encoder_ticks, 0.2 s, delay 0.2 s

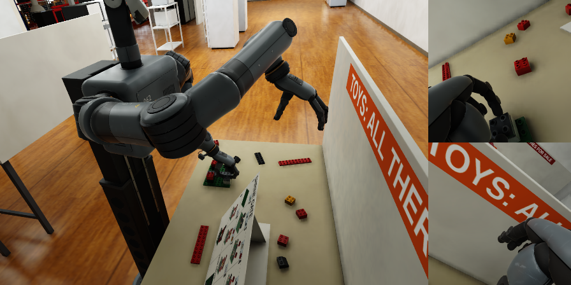R joints 94 42 -63 95 -114 91 -109, 536 50 1238, 0 0 -100, 100 0 0, 96, tips 17 -13 122, 29 106 123, 6 107 125, -18 107 121. L joints -35 63 -50 120 -45 -46 115, 229 234 791, 3 -14 -99, -96 -29 2, 14, tips 17 -25 108, 26 -66 109, 6 -45 63, -13 -42 57. Torso joints 766. Base. Camera 590 -631 1606, -36 76 -55, 92 37 -9
3117,2524,1336,3128,756,3079,803,96,17,-13,122,29,106,123,6,107,125,-18,107,121,1648,2766,1476,3416,1534,1529,3359,14,17,-25,108,26,-66,109,6,-45,63,-13,-42,57,766,0,0,2048

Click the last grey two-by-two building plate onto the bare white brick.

3118,2522,1335,3125,756,3079,802,96,17,-13,122,29,106,124,6,107,125,-18,107,121,1653,2753,1473,3392,1526,1539,3364,0,20,-41,102,25,-50,102,6,-44,64,-13,-41,58,766,0,0,2048
